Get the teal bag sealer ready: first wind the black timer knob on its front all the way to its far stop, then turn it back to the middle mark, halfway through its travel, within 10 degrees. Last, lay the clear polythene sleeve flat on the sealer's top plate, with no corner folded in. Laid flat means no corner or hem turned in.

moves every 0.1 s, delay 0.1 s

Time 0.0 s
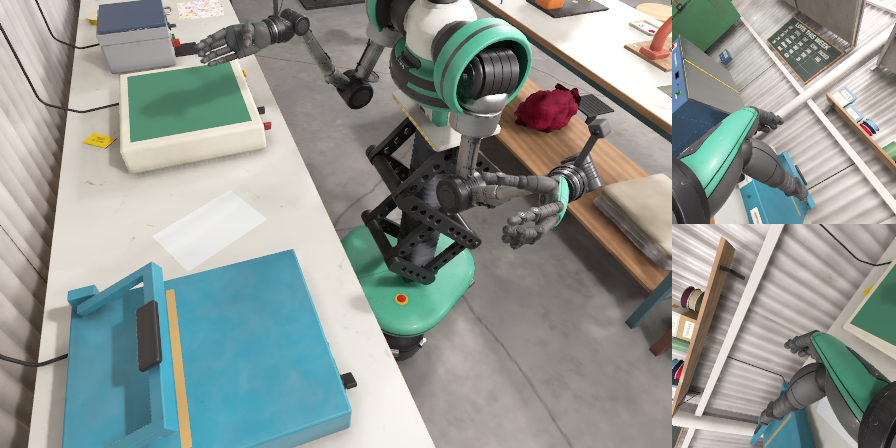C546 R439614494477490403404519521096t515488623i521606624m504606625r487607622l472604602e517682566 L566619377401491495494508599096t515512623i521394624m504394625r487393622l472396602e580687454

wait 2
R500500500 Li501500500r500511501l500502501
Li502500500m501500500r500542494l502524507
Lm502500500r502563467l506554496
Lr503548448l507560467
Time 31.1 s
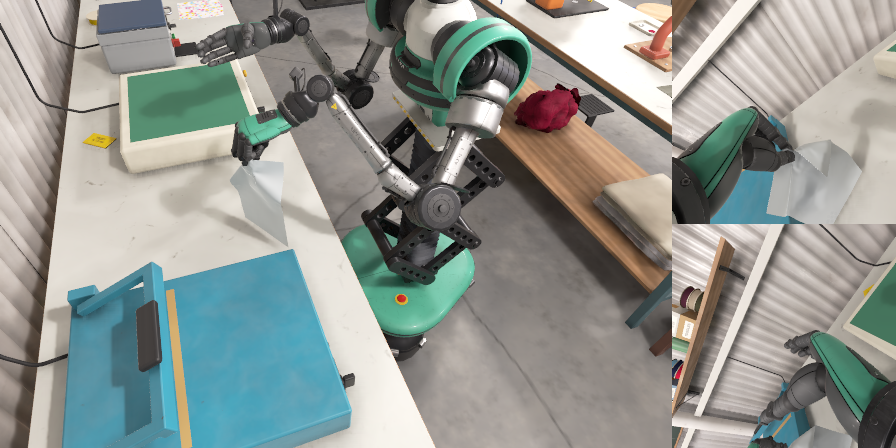C546 R439614494477490403404519521096t515488623i521606624m504606625r487607622l472604602e517682566 L454646436472595491591530528000t515463626i517450625m506456572r490460564l479461558e552662417

L477454477
L480458470
L484468461500499500500
L490480453
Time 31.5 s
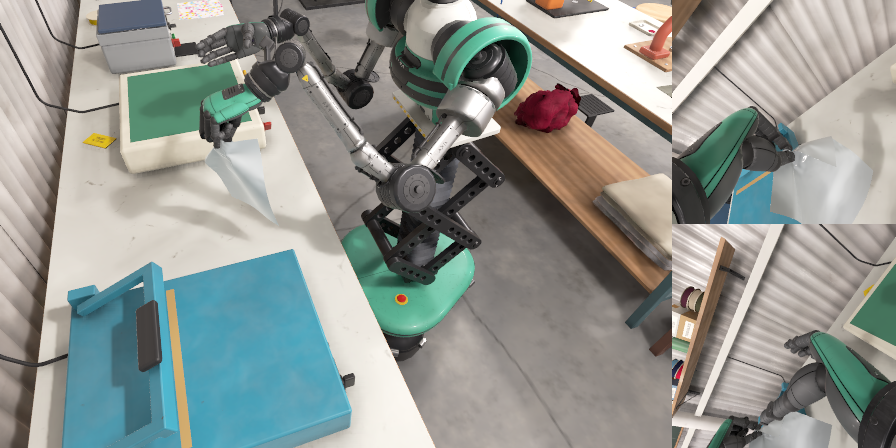C546 R439614494477490403404519521096t515488623i521606624m504606625r487607622l472604602e517682566 L444627424476597492593525528000t515463626i517450625m506456572r490460564l479461558e535647416

L494491449
L497497446500499501500
L498500446
L499501446500499501500
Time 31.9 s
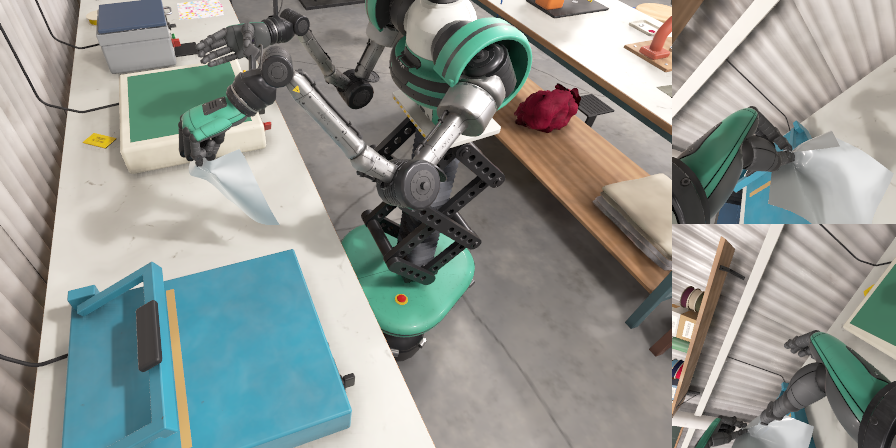C546 R439614494477490403404519521096t515488623i521606624m504606625r487607622l472604602e517682566 L442625402476597493592525529000t515463626i517450625m506456572r490460564l479461558e538642411

L499501447
L499501447499498500500
L498501447
L499501446
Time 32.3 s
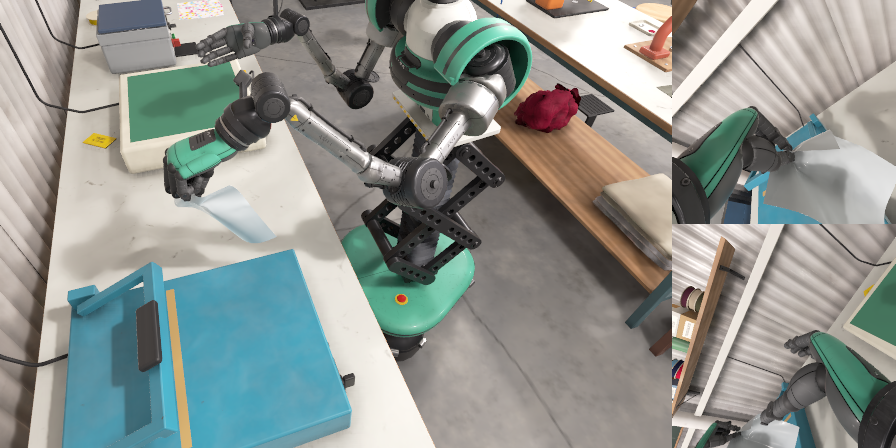C546 R439614494477490403404519521096t515488623i521606624m504606625r487607622l472604602e517682566 L442625383476597492592525530000t515463626i517450625m506456572r490460564l479461558e539639409

L499501446500499501500
L499501447
L498501451
L498500460499499500500
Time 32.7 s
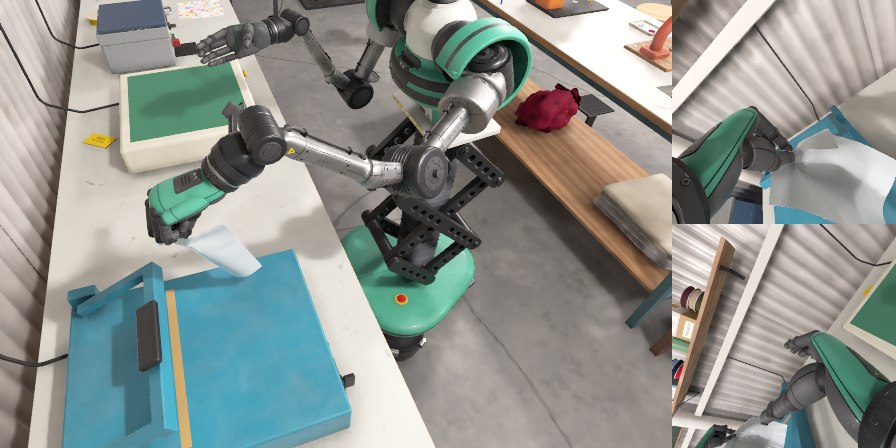C546 R439614494477490403404519521096t515488623i521606624m504606625r487607622l472604602e517682566 L441626359476597493592525531000t515463626i517450625m506456572r490460564l479461558e536627407

L499500473
L500500488
hold
hold
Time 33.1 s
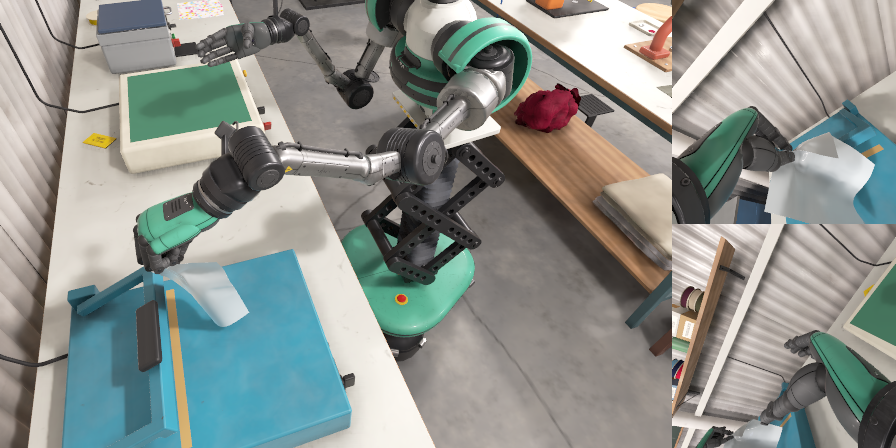C546 R439614494477490403404519521096t515488623i521606624m504606625r487607622l472604602e517682566 L440626352476597492592525531000t515463626i517450625m506456572r490460564l479461558e535622407

hold
hold
hold
hold
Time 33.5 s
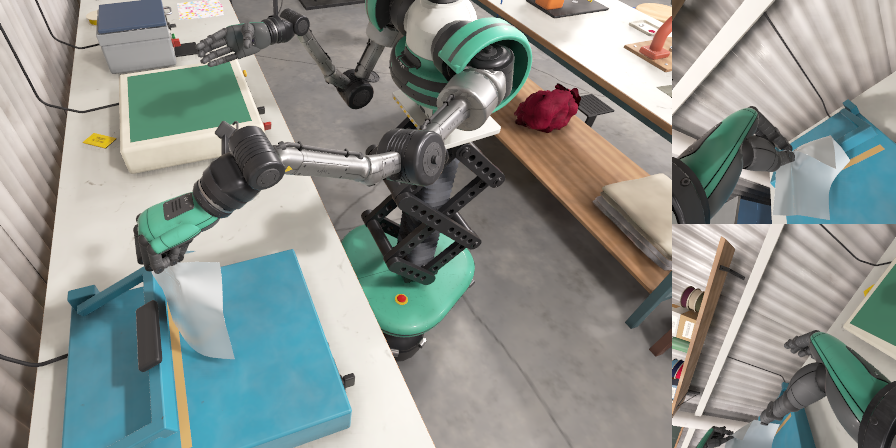C546 R439614494477490403404519521096t515488623i521606624m504606625r487607622l472604602e517682566 L440626352476597492591526531000t515463626i517450625m506456572r490460564l479461558e535622407

hold
hold
hold
hold
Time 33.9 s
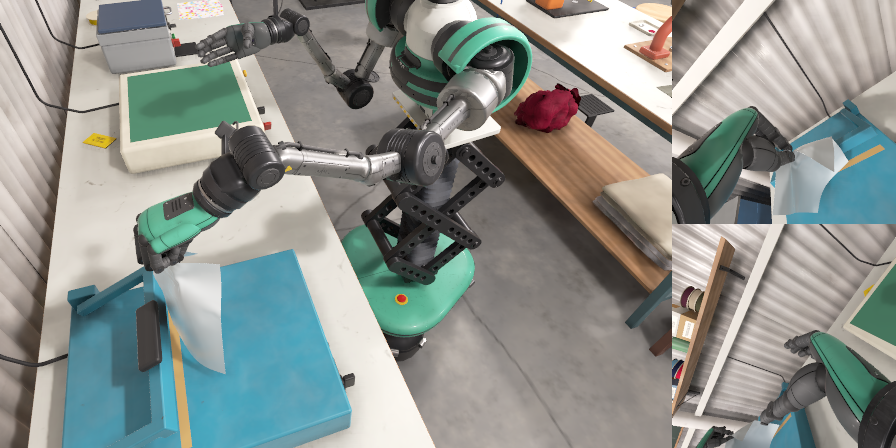C546 R439614494477490403404519521096t515488623i521606624m504606625r487607622l472604602e517682566 L440626352476597492591526531000t515463626i517450625m506456572r490460564l479461558e535622407

hold
hold
L500499500
hold
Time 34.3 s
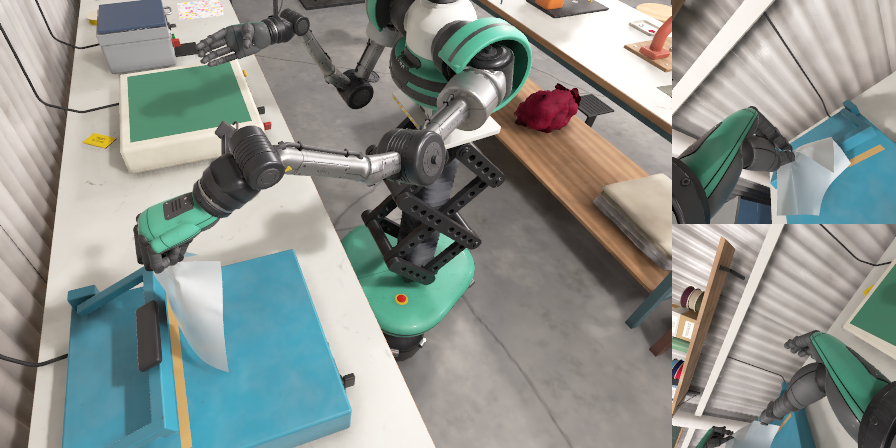C546 R439614494477490403404519521096t515488623i521606624m504606625r487607622l472604602e517682566 L440626352476597492591526531000t515463626i517450625m506456572r490460564l479461558e535622407

hold
hold
hold
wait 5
L513504505500500501500
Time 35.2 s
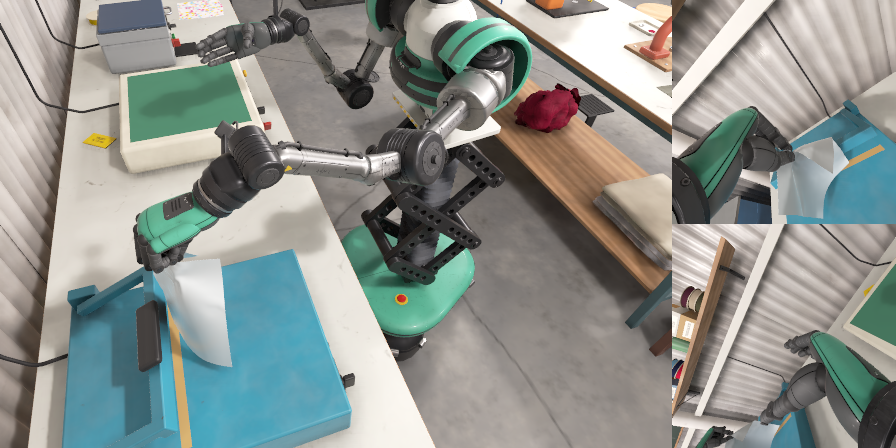C546 R439614494477490403404519521096t515488623i521606624m504606625r487607622l472604602e517682566 L440626352476597492591526531000t515463626i517450625m506456572r490460564l479461558e535622407

L527509511499500503500
L540517517498500505500
L546521521498500507500
L547525523497500510500
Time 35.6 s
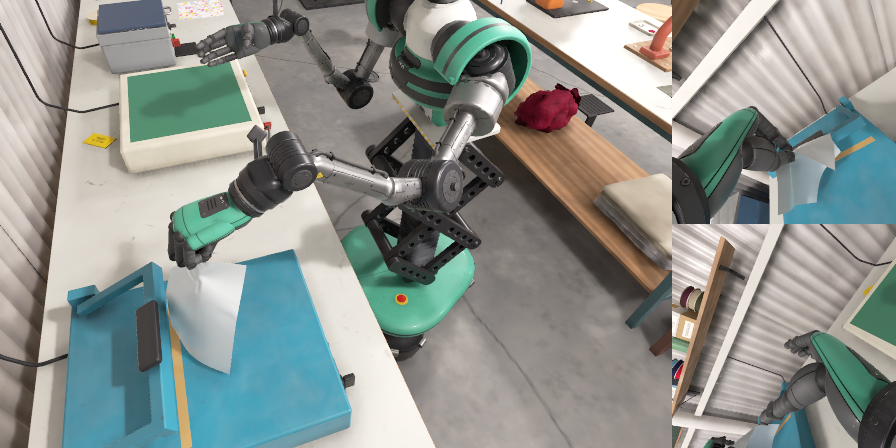C546 R439614494478490403404519520096t515488623i521606624m504606625r487607622l472604602e517682566 L451630357471595489590531531000t515463626i517450625m506456572r490460564l479461558e545636403

L545526524497501511500e562551507
L544530525496501513500e556556524
L545535523495501516500e554559540
L545539520495501518500e556555551
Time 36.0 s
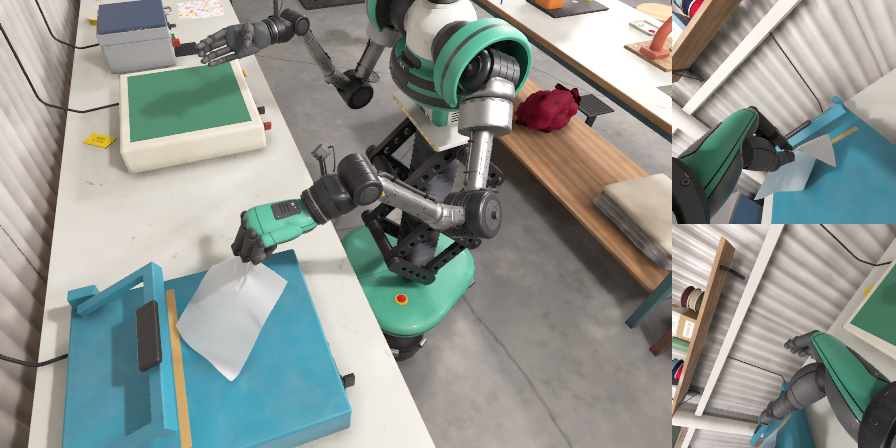C546 R439614494477490403404518520096t515488623i521606624m504606625r487607622l472604602e517682566 L469641367454587484583549528000t515463626i517450625m506456572r490460564l479461558e570658406

L545542517494501518500e556545558
L542544515494500518500
L538544513494500518500
L532542510494500517500e546508546
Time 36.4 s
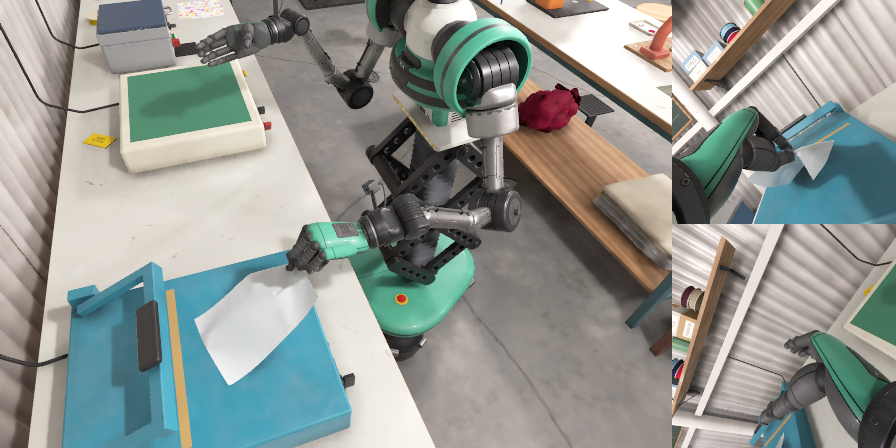C546 R439614494478490403404518520096t515488623i521606624m504606625r487607622l472604602e517682566 L487659374431568477565573522000t515463626i517450625m506456572r490460564l479461558e597679435

L527538507495500515500e534503537
L523537504496499514500e514507539
L520536503497499512500e493513544
L515534503497499510500e478515543
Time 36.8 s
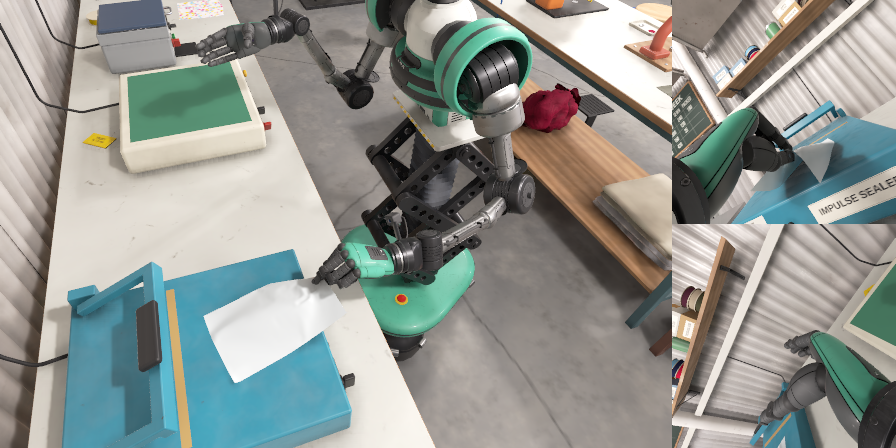C546 R439614494477490403404518520096t515488623i521606624m504606625r487607622l472604602e517682566 L496672376420553473550585517000t515463626i517450625m506456572r490460564l479461558e606680446

L510530504497500508500e475512533
L506527503498500505500e483507519
L503522501e492503507
L501515500e497501502
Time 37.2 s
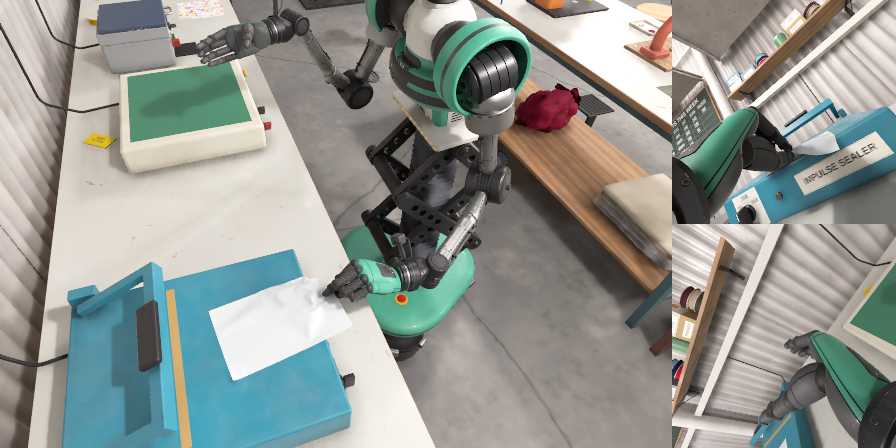C546 R439614494477490403404519521096t515488623i521606624m504606625r487607622l472604602e517682566 L499683377415544470541590515000t515463626i517450625m506456572r490460564l479461558e598685461

L500507500e499500500
L500502500
hold
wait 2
Lt500497499i499499500
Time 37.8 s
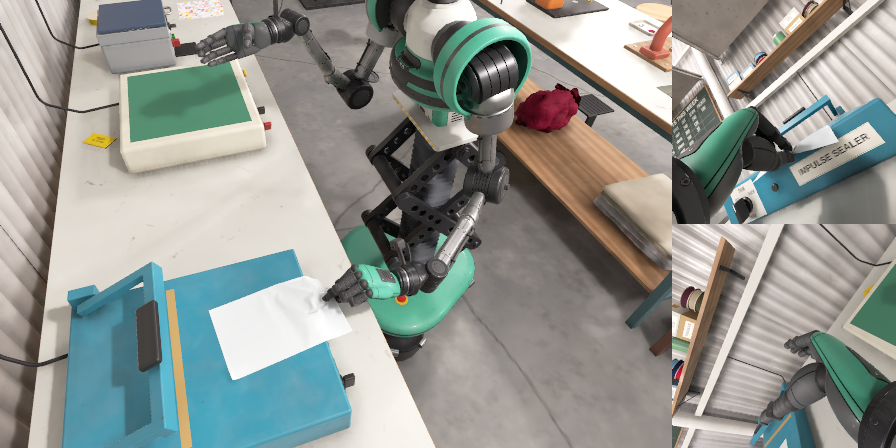C546 R439614494477490403404519521096t515488623i521606624m504606625r487607622l472604602e517682566 L499686377415544470542590515000t515463626i517450625m506456572r490460564l479461558e597685461

Lt500509500i498486502m500500501r500500501l500500501
Lt500518499i498476501m500500502
Lt500518499i498475501r500500501l500500501
Li499483498
Li499494498
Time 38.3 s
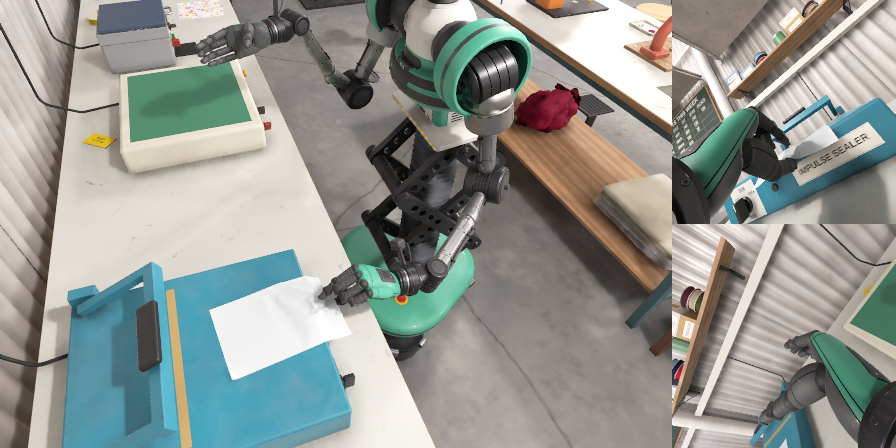C546 R439614494477490403404519521096t515488623i521606624m504606625r487607622l472604602e517682566 L499686377415544470542590515019t515477625i515430627m506456574r490460565l479461559e597685461

Li500499499
hold
hold
hold
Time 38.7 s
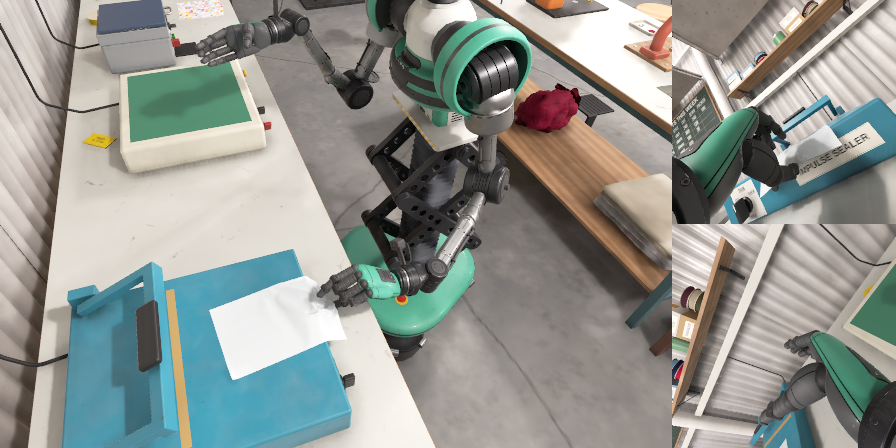C546 R439614494477490403404519521096t515488623i521606624m504606625r487607622l472604602e517682566 L499686377415544470542590515027t514482625i515424625m506456574r490460566l479461559e597685461

L500501500
L500502500e504499497
L501503500e506498496
L501503500e506498496
L500503500e502499498
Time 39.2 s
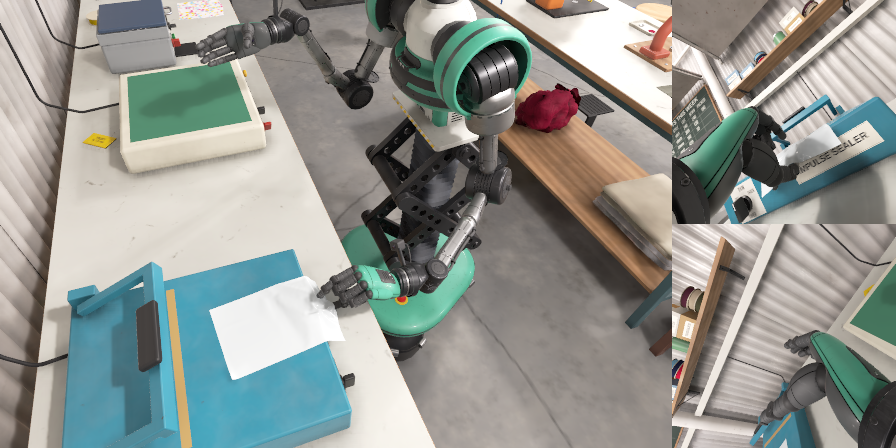C546 R439614494477490403404519521096t515488623i521606624m504606625r487607622l472604602e517682566 L500687377415544470542590515027t514482625i515424625m506456574r490460566l479461559e598685460

L500503500e500500499
L500504500
L500504500
L500504500
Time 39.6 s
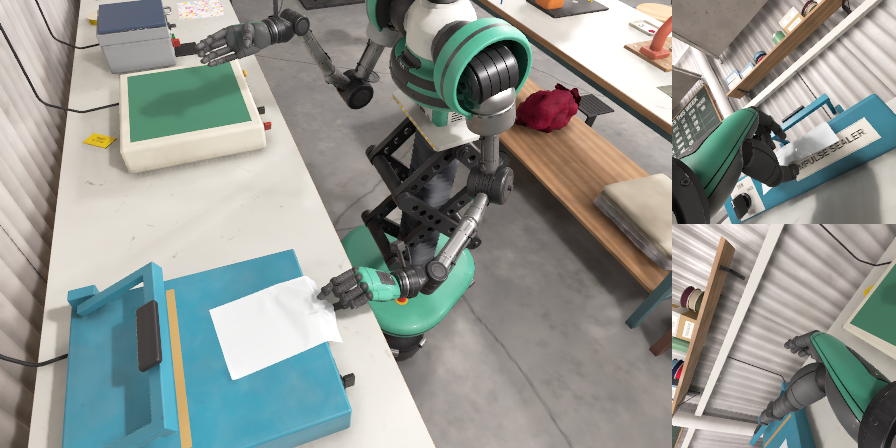C546 R439614494477490403404519521096t515488623i521606624m504606625r487607622l472604602e517682566 L500688377415544470542590515027t514482625i515424625m506456574r490460566l479461559e598685460

L500503501
L505502502
L511501504
L518500506
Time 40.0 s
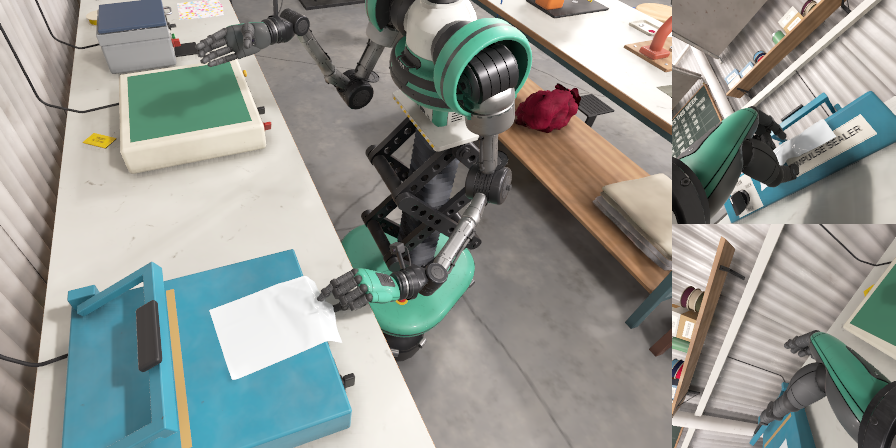C546 R439614494477490403404519521096t515488623i521606624m504606625r487607622l472604602e517682566 L501690377415544470542590515027t514482625i515424625m506456574r490460566l479461559e599685462

L522498508
L522489507501499498500e529490505
L520478506502497495500e542483496
L511467503503496493500e550476482
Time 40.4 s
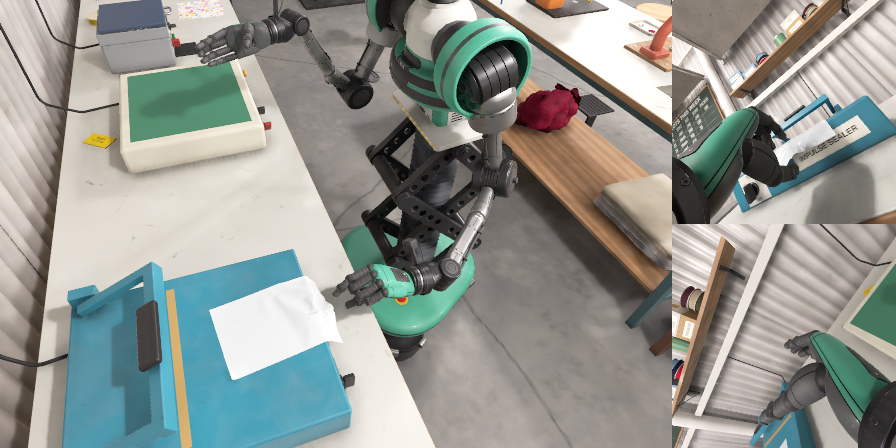C546 R439614494477490403404519520096t515488623i521606624m504606625r487607622l472604602e517682566 L509687380417546470543589516027t514482625i515424625m506456574r490460566l479461559e610681464

L502460498504494491500e555465460
L491462495504494491500
L481472492503495493500
L475482489503495495500e516434413
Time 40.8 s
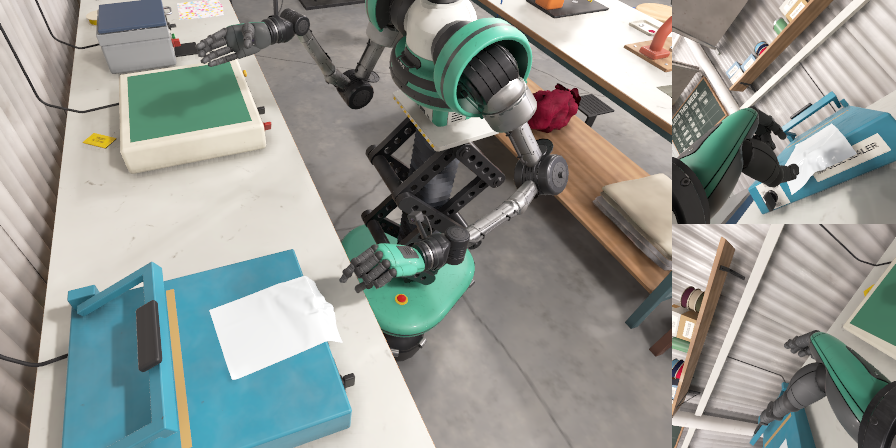C546 R439614495477490403404518520096t515488623i521606624m504606625r487607622l472604602e517682566 L509674379425558467553581524027t514482625i515424625m506456574r490460566l479461559e630662440

L469489486503495495500e493439419
L462494482503495493500e472446426
L455495478502495493500
L451496477502495493500
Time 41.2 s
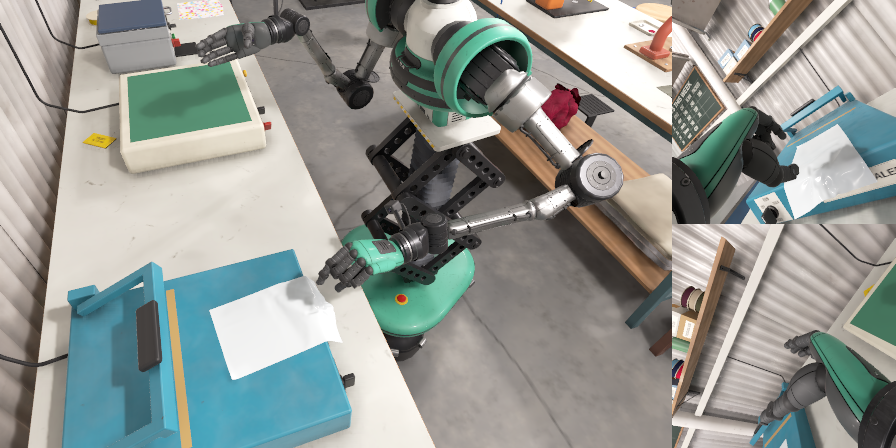C546 R439614494477490403404518521096t515488623i521606624m504606625r487607622l472604602e517682566 L495670373432566466558575532027t514482625i515424625m506456574r490460566l479461559e621639409

L454496478502495493500
L460495481502496494500
L466495482502496495500
L470494482501497496500
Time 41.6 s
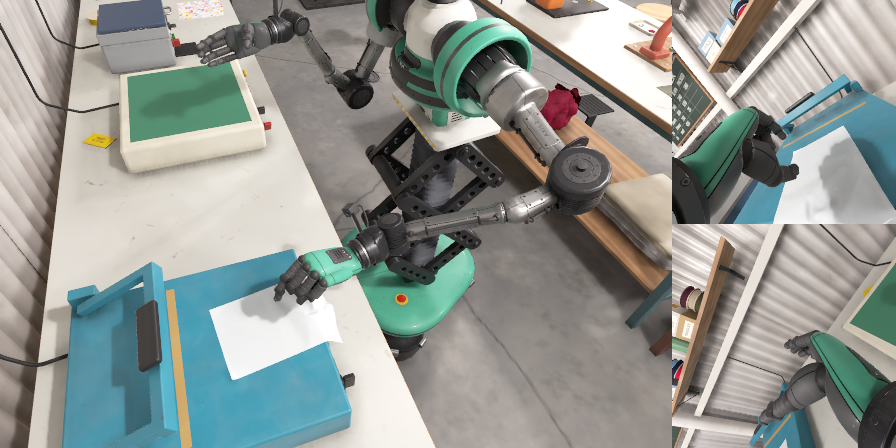C546 R439614494477490403404519521096t515488623i521606624m504606625r487607622l472604602e517682566 L479670367440572466562569537027t514482625i515424625m506456574r490460566l479461559e604625396

L471494484501497496500
L475497490501498496500
L486497495
L496498498
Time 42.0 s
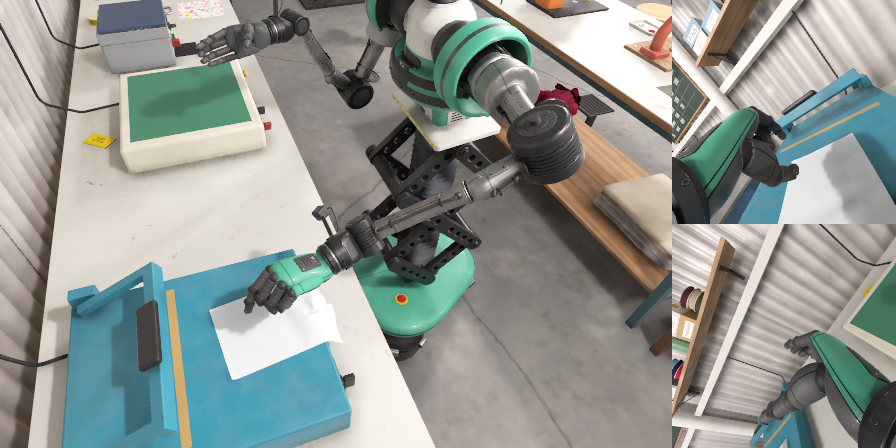C546 R439614494477490403404519521096t515488623i521606624m504606625r487607622l472604602e517682566 L468669361445576465564565541027t514482625i515424625m506456574r490460566l479461559e582603391

hold
hold
hold
hold
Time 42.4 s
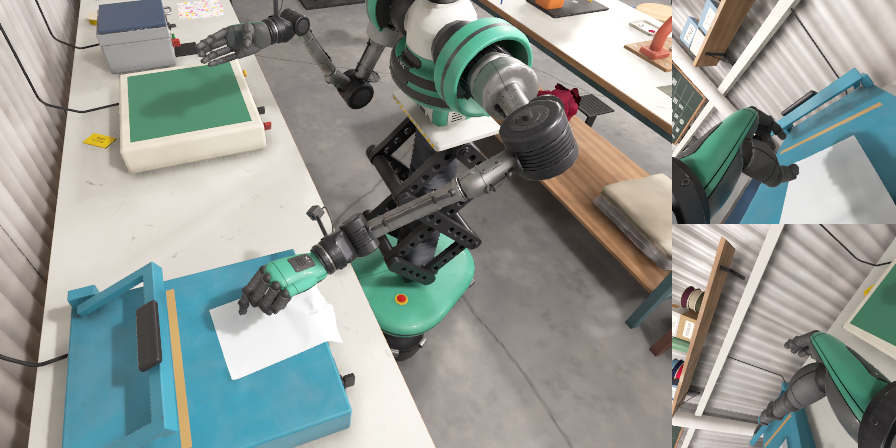C546 R439614494477490403404518521096t515488623i521606624m504606625r487607622l472604602e517682566 L467669360446577465564564541027t514482625i515424625m506456574r490460566l479461559e580602392

Lt510495500i500492500m500500504r500500501
Lt537478495i502473497m499495525r500502510l500500502
Lt551457481i505454488m497457550r497482543l498497523
Lt540441464i508450478m496405531r493433551l489467544
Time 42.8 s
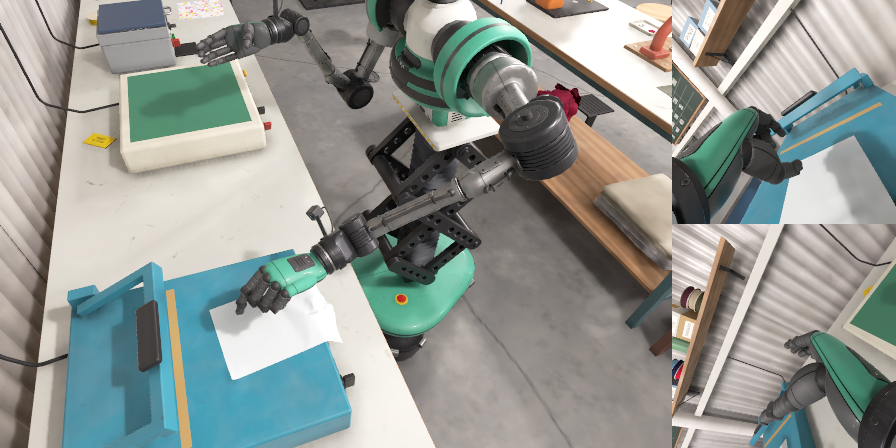C546 R439614494477490403404519521096t515488623i521606624m504606625r487607622l472604602e517682566 L467669360446577465565564541025t542469623i516404624m507454593r490462574l478462561e580602392

Lt505437456i509467480m496407502r493401519l485428530
Lt487456468i506484488m504439476r496422489l483427503
Lt491481485i503492492m503486491
Lt495496498i499503504r500490492
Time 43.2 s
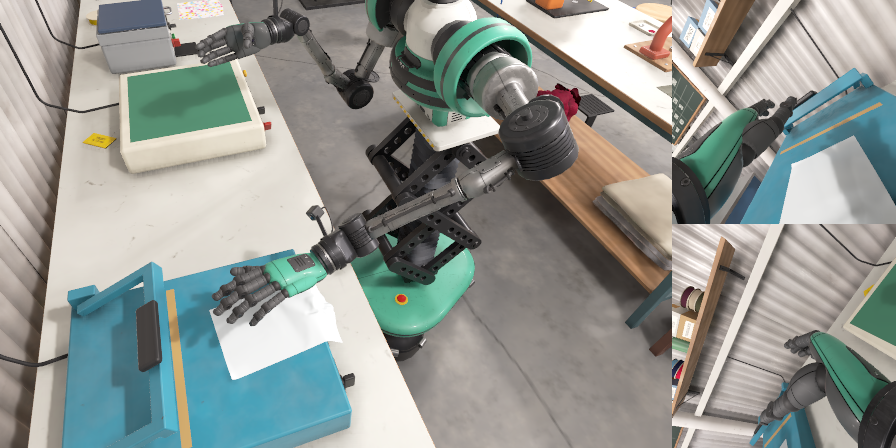C546 R439614494477490403404519521096t515488623i521606624m504606625r487607622l472604602e517682566 L467669360446577465565564541029t561400576i526361602m503352607r483364606l462388596e580602392

Lt498511508i492531521m500533518r500511508l499499498
Lt490525513i490564528m500580506r503558517l503530513
Lt479538509i494573516m502591472r506592490l512568501
Lt468544496i499553502m502560454r506577456l515571471
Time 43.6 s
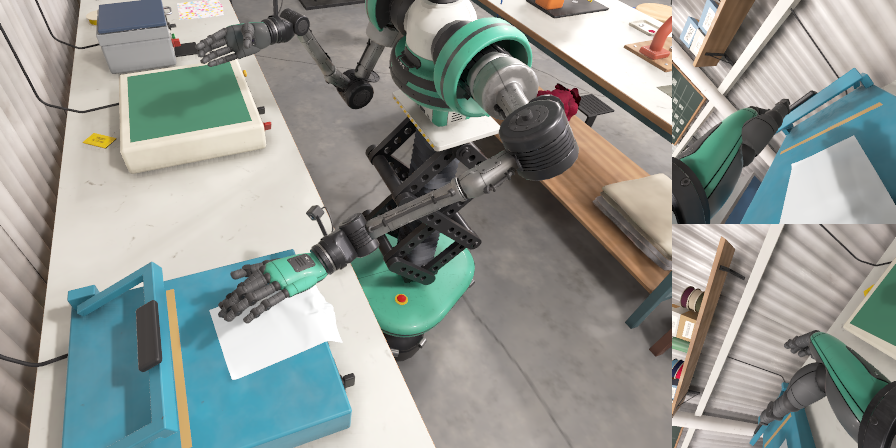C546 R439614494477490403404519521096t515488623i521606624m504606625r487607622l472604602e517682566 L467669360446577465565564541000t552416588i516409628m503418622r485403620l464403602e580602392

Li501526497m502521466r503536453l509542457
Li501509498m501504488l506510474
Lt494506498i500503499r501501493l503500493
L500501500t497503499i501505498m500500495r500500495l501499496
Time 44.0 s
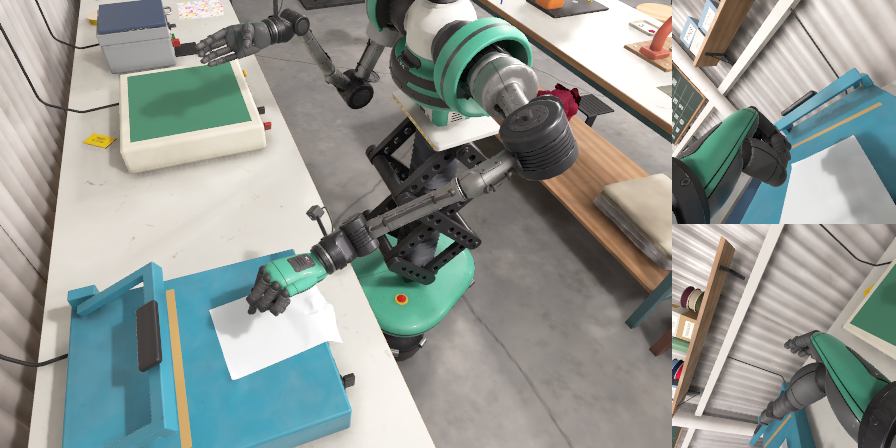C546 R439614494477490403404519521096t515488623i521606624m504606625r487607622l472604602e517682566 L467669360446577465565564541000t524453582i517448626m506456579r490460570l477462564e580602392

L500513503503501495500t498502499
L499528507507504489500i501504499
L499535508507504488500i500503499
L499534506505503492500e478499502
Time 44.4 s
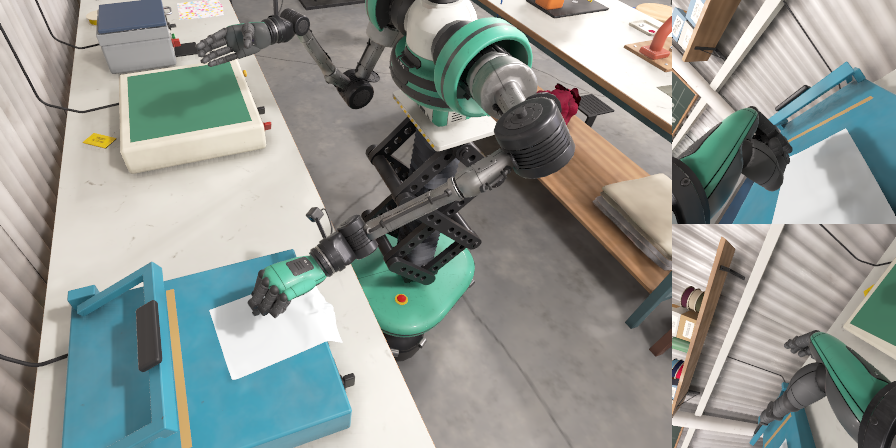C546 R439614494477490403404518521096t515488623i521606624m504606625r487607622l472604602e517682566 L467677362452583471572555543000t521456580i518452624m506456575r490460566l478461560e574600392

L500527503503502496500i500501500e480501502
L501518501e485500502
L501508500i500499500e491501501
Li500499500e496502500
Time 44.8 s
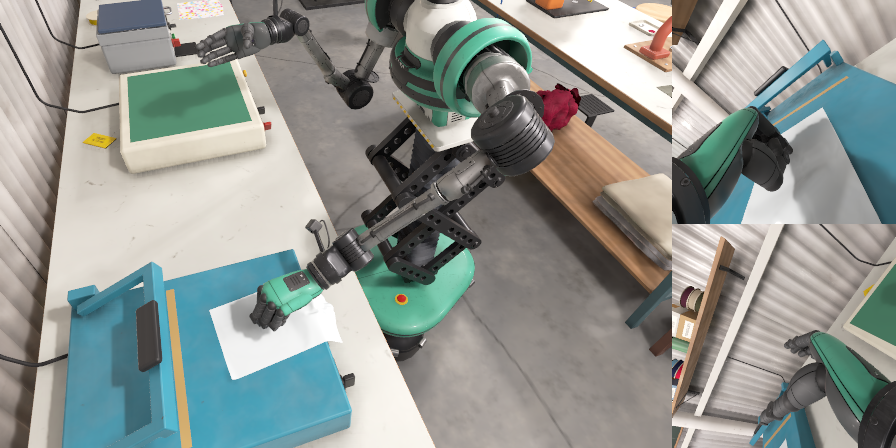C546 R439614494477490403404519521096t515488623i521606624m504606625r487607622l472604602e517682566 L467686363456587476575550543000t521456580i517453624m506456575r490460566l478461560e569601393

hold
L500501500i499498501
hold
hold
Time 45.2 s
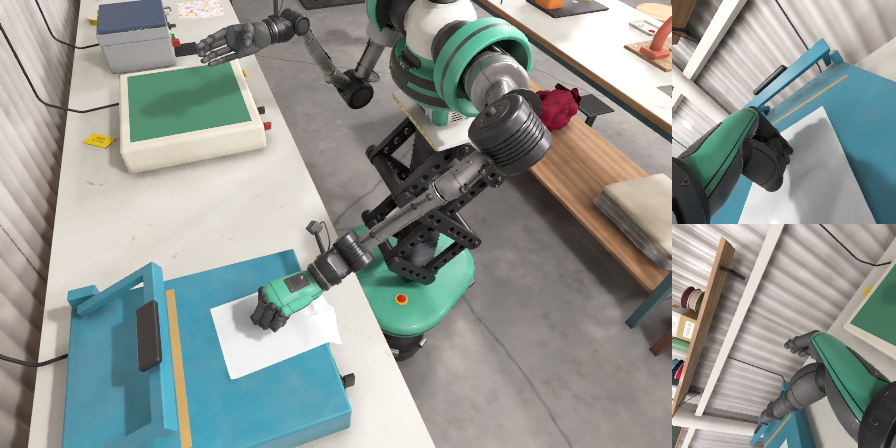C546 R439614494477490403404519521096t515488623i521606624m504606625r487607622l472604602e517682566 L467687363456587475575550543000t521456580i517454624m506456575r490460566l478461560e568601393

Li499497501
hold
L496501498
L491500496
L483500493e478495506
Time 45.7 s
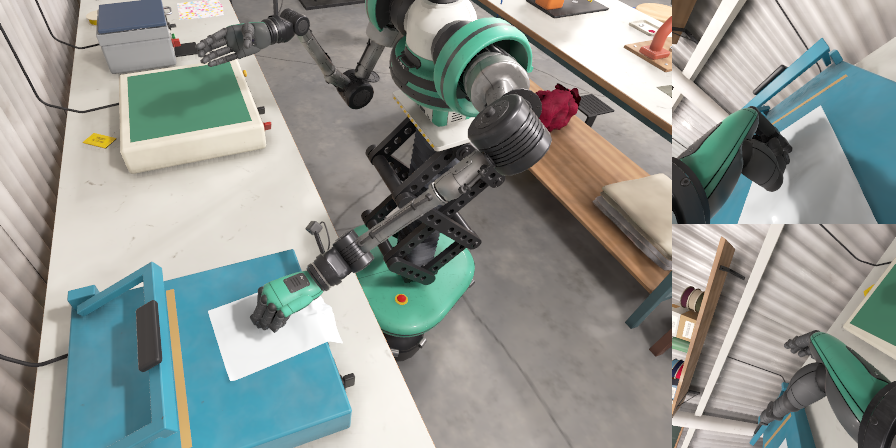C546 R439614494477490403404518521096t515488623i521606624m504606625r487607622l472604602e517682566 L466687363456587475575550543000t521456580i517450625m506456575r490460566l478461560e567601393

L478500490i500501500e469494509
L475500490e468497510
L476500490i500502499e473503508
L476500490
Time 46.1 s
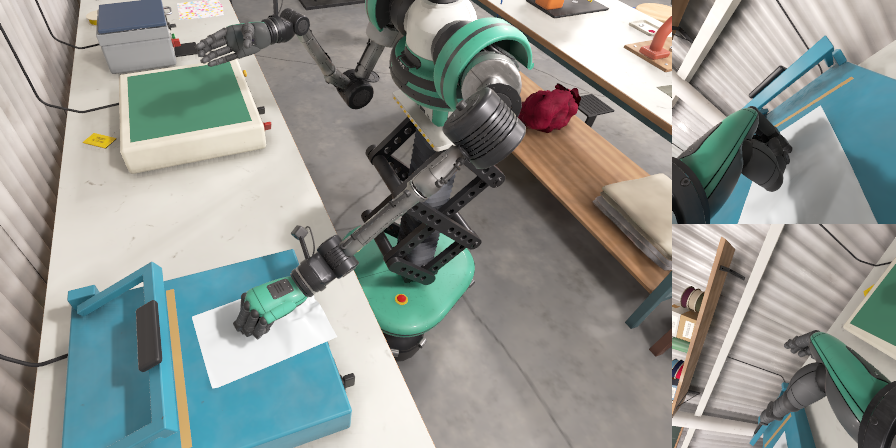C546 R439614494477490403404519521096t515488623i521606624m504606625r487607622l472604602e517682566 L459687359457587476575550543000t521456580i517451625m506456575r490460566l478461560e557600396

L476500490
L476500490i500498501
L477500490e473506513
L481501492i500501500e468501518
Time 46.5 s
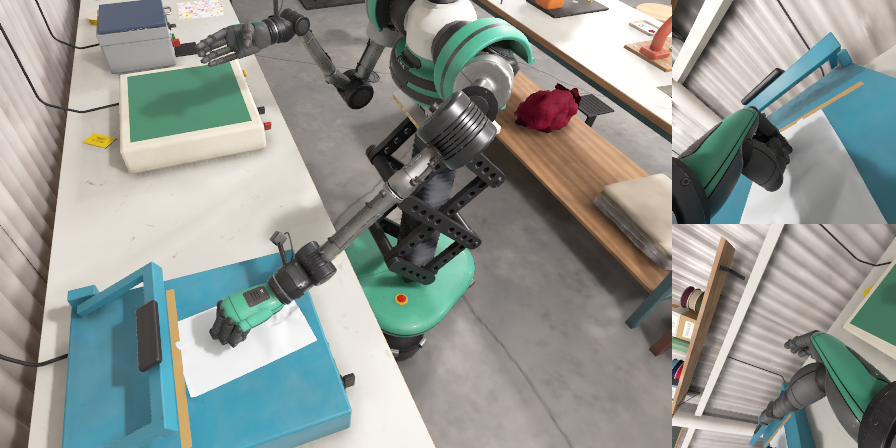C546 R439614494477490403404519521096t515488623i521606624m504606625r487607622l472604602e517682566 L449687355457587476575550543000t521456580i517451625m506456575r490460566l478461560e548603399

L485499495e466496522
L491495497i500503499e478495515
L497491498e493494505
L502486499i500501500e507489498
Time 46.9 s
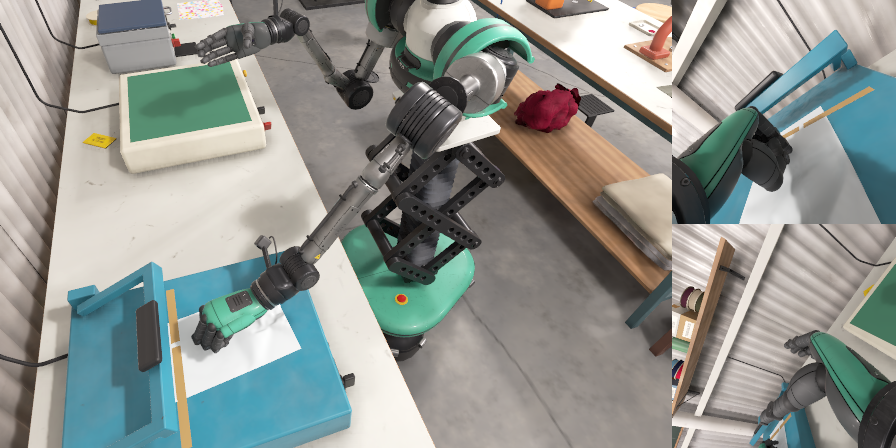C546 R439614495477490403404519521096t515488623i521606624m504606625r487607622l472604602e517682566 L443687353457587476575550543000t521456580i517452624m506456575r490460566l478461560e537603406

L506481501i500499500e514485493
L520477505498499502500e525477490
L535479510497499504500e534471489
L544480513497499505500i500498501
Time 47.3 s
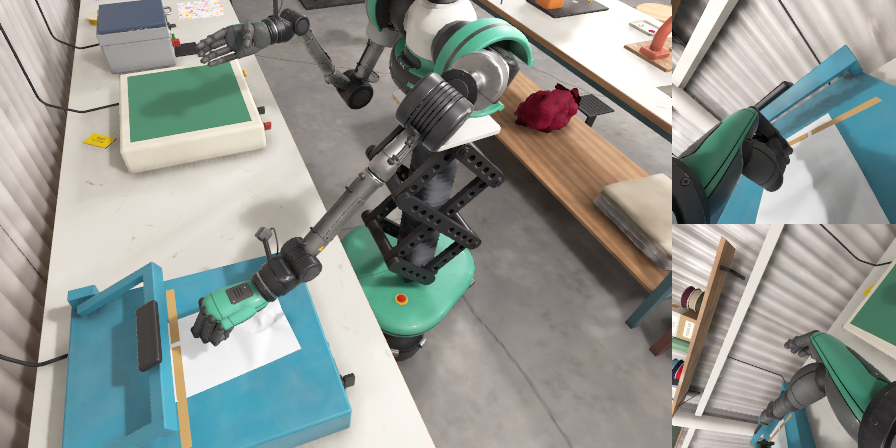C546 R439614494477490403404519520096t515488623i521606624m504606625r487607622l472604602e517682566 L448679354456586473574552543000t521456580i518454624m506456575r490460566l478461560e546593402

L545480513498498505500i500498501
L545479513498498504500
L546480514497498504500
L546480514497499504500e540479500
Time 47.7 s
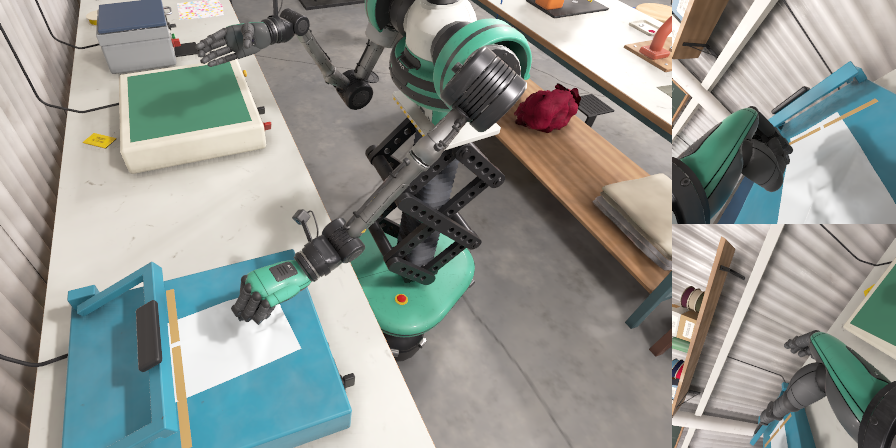C546 R439614494477490403404518520096t515488623i521606624m504606625r487607622l472604602e517682566 L464671358451582470570558543000t521456580i518453624m506456575r490460566l478461560e558585400

L545480514497499505500e538479503
L545479513497499505500e536479507
L545480513498498505500e533479510
L545480513498498504500e531478514
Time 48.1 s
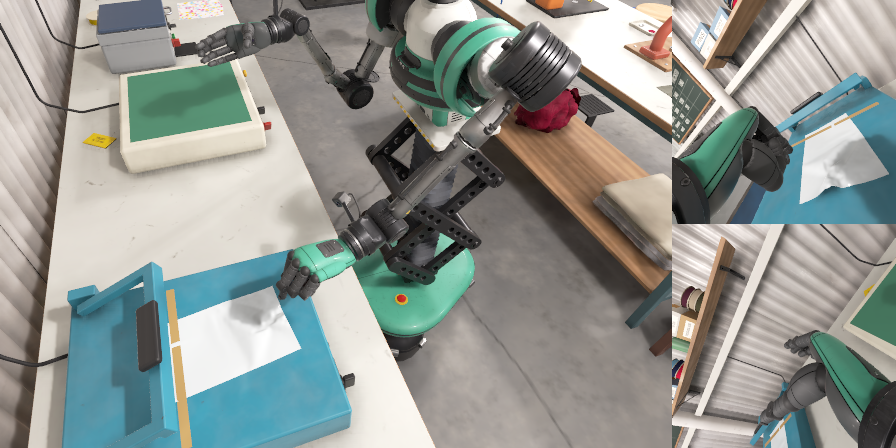C546 R439614494478490403404518520096t515488623i521606624m504606625r487607622l472604602e517682566 L484662364446576464564565541000t521456580i518452624m506456575r490460566l478461560e578574403

L544479513497498504500e537482514
L538483511497498504500e534488512
L530487509498499503500e528492510
L517493505e516495507
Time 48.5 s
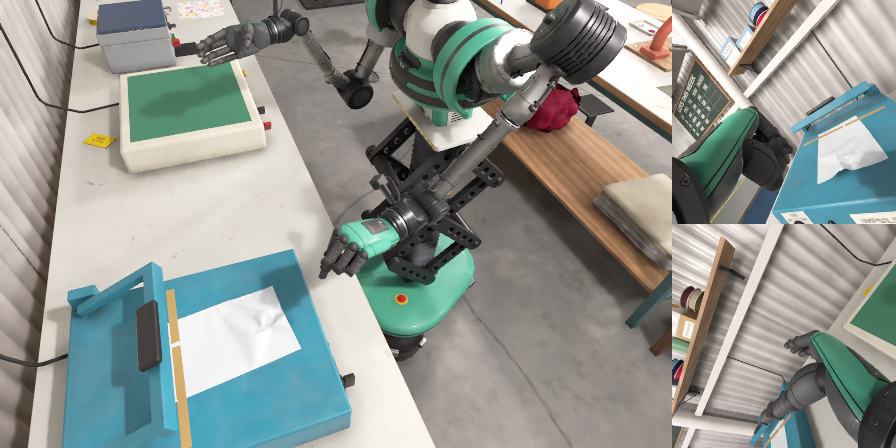C546 R439614494478490403404518520096t515488623i521606624m504606625r487607622l472604602e517682566 L501654369443571460559570541000t521456580i518452624m506456575r490460566l478461560e590568408

L506497502500500501500
hold
hold
hold
